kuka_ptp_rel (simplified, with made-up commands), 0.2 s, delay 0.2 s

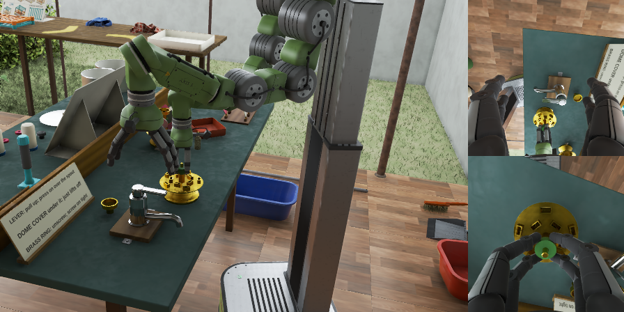R joints -43 10 18 78 129 136 83, 405 104 102, -1 -1 -100, 2 100 -1, 12, tips 19 -15 146, 18 13 145, -18 12 145, -18 -12 145. L joints 30 8 70 41 105 165 -121, 500 437 293, 0 0 -100, 96 -28 0, 126, tips 18 74 147, 18 -74 147, -18 -74 147, -18 74 147. Torso joints 815. Base. Camera 422 1431 796, -12 -89 -43, -99 11 6

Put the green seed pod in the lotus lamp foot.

R: GRIP(33.0)
R: SET_thumb({thumb_x -0.5, thumb_y -5.8, thumb_z 0.5})
R: SET_index({index_x 0.0, index_y 7.9, index_z 0.6})
R: SET_middle({middle_x 0.0, middle_y 8.1, middle_z 0.5})
R: SET_ring({ring_x 0.0, ring_y -8.2, ring_z 0.6})
